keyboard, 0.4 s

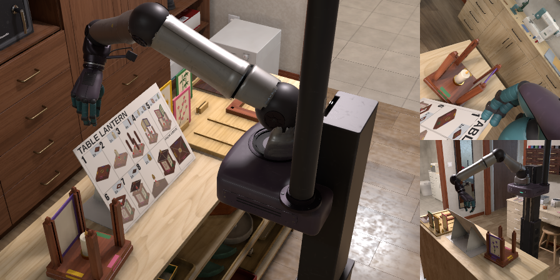R -330 964 1396, -8 100 3, -19 2 -98, 28, tips 15 25 124, 24 68 125, 6 68 125, -10 40 66, -21 39 59. Base. Camera 2148, 0 60 80, 100 0 0

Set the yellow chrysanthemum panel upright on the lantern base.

> d10 r6 w35 k1 e6 l1
